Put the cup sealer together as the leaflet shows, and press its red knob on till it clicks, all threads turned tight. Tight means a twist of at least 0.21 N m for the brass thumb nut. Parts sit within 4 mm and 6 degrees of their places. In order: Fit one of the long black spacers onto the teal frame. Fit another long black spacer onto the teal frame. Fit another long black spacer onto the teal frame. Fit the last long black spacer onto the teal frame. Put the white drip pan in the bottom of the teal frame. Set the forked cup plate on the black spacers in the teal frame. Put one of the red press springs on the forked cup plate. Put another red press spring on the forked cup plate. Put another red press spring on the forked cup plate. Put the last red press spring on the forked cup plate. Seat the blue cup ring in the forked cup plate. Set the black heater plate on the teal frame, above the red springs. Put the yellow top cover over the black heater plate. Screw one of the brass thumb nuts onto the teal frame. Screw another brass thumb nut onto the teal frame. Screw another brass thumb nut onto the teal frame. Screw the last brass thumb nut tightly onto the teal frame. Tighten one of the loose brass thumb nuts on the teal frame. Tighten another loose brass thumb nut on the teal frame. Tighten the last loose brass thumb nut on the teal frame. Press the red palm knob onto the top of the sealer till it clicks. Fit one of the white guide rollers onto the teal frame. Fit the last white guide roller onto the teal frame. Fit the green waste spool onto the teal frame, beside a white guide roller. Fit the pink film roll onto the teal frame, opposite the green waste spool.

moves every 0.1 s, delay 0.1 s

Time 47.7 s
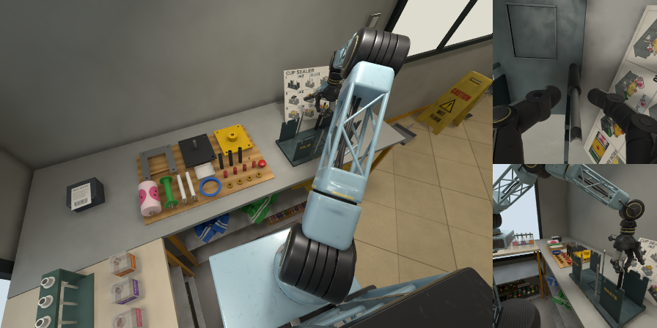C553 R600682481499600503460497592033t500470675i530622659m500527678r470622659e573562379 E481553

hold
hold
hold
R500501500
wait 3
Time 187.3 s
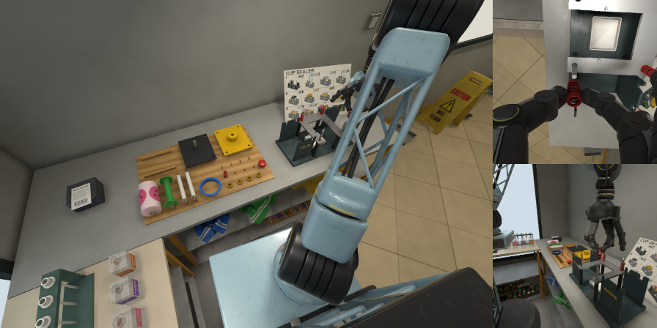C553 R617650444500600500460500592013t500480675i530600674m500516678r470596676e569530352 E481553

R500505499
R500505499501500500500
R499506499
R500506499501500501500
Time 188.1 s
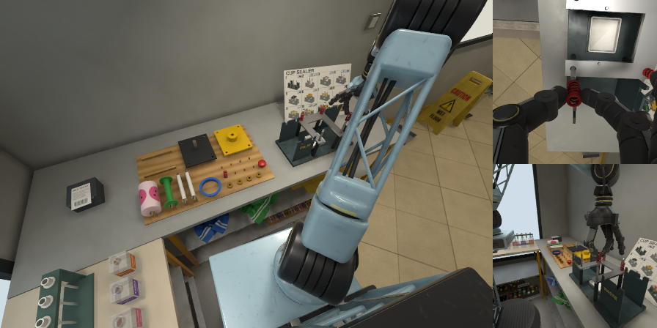C553 R617655444499600502460497592013t500480675i530600674m500516678r470596676e570531353 E481553

R500503499
R499503500
R499503500
R500503500
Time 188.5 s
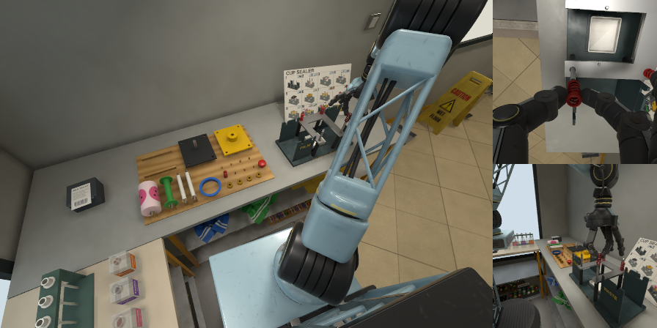C553 R617656444499600503460497592013t500480675i530600674m500516678r470596676e571531353 E481553

R500503499
R500503500
R500504500
R500504500
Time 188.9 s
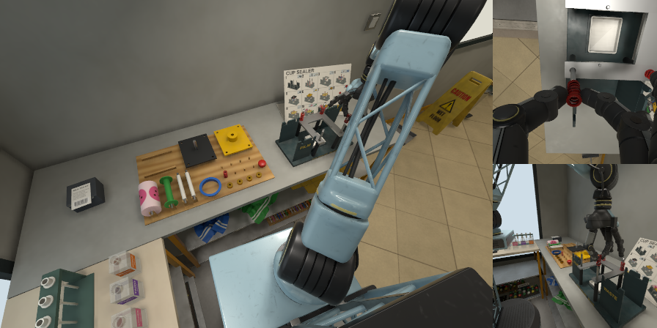C553 R617657444499600503460497592012t500480675i530600674m500516678r470596676e571532353 E481553

R500504499
R500505499
R500506500
R499506500
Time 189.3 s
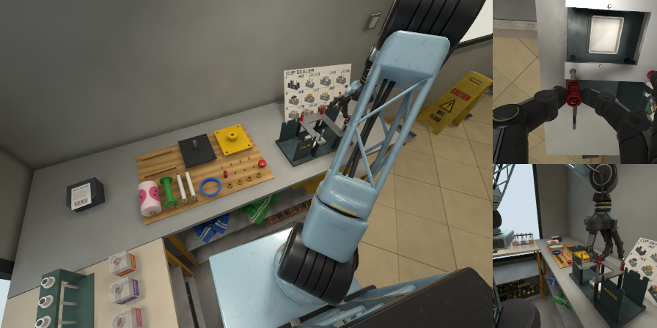C553 R617660443499600503460497592013t500480675i530600674m500516678r470596676e571532354 E481553

R499504500
hold
hold
hold
R500507500
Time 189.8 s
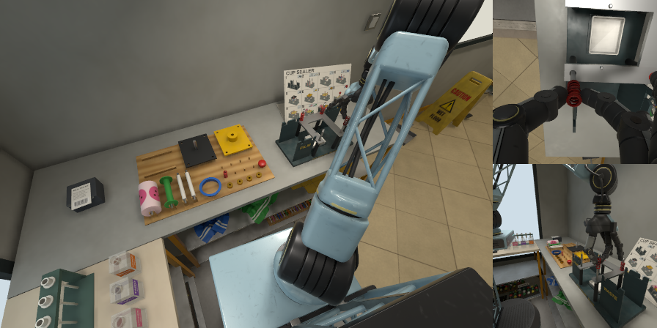C553 R617661443499600503460497592013t500480675i530600674m500516678r470596676e571533354 E481553

R500516500
R500527500
R500531500
R500526499
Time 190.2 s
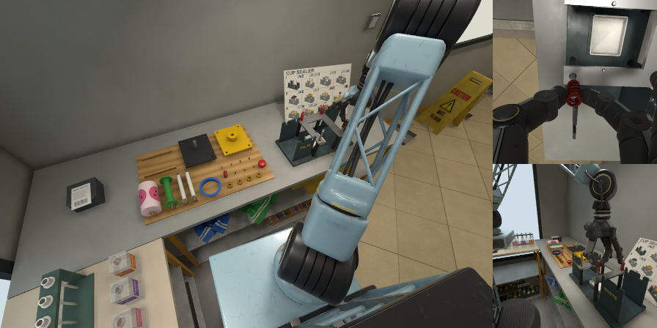C553 R617668444499600502460497592013t500480675i530600674m500516678r470596676e573536358 E481553

R500517500
hold
hold
R500500500
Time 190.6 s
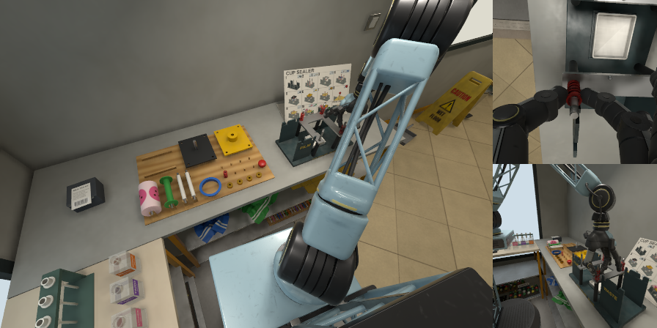C553 R617675444499600502460497592012t500480675i530600674m500516678r470596676e574538359 E481553

hold
Rt500509497i500499500m500485494r500499501
Rt500503499m500495498r500499500
Rt500499500i500501500m500501500r500500499
Ri500501500r500501500
Rt500499500r500501500
Rt500499500m500500499
Rt500497500m500503500
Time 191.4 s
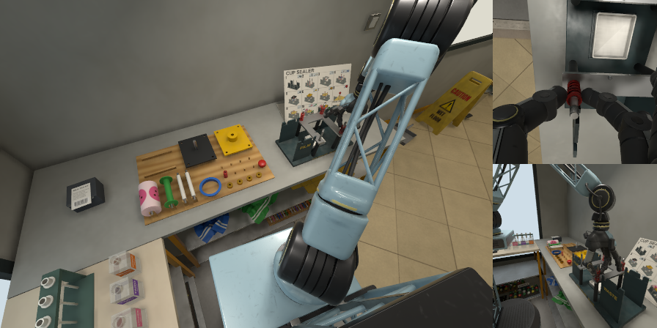C553 R617675444499600503460497592017t500478675i530600675m500518678r470596676e574538359 E481553

Rt500492500i500508495m500509500r500509495
Rt500491500i500513492m500510500r500517491
Rt500495500i500514491m500506500r500517490
Rt500499500i500513490r500516489
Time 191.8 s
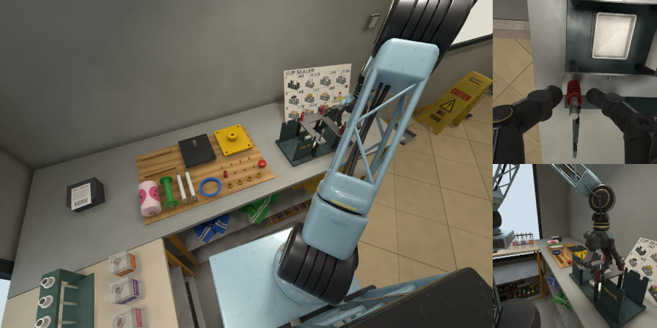C553 R617675444499600503460497592033t500470676i530612668m500527678r470610668e574538359 E481553

Ri500510492r500513490
Ri500509492r500510492
Ri500506495
Ri500504497
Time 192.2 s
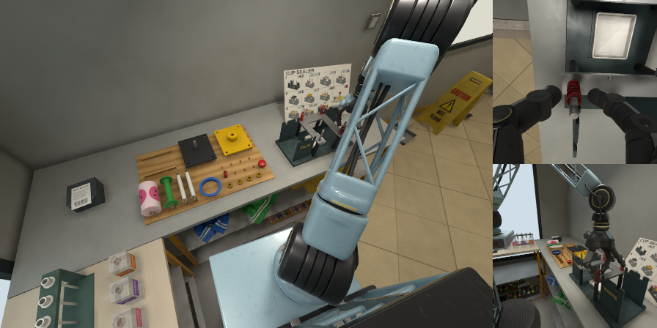C553 R617675444499600503460497592033t500471676i530623659m500527678r470623658e574538359 E481553

Rr500501499
R500498500
R500492500
R500486500
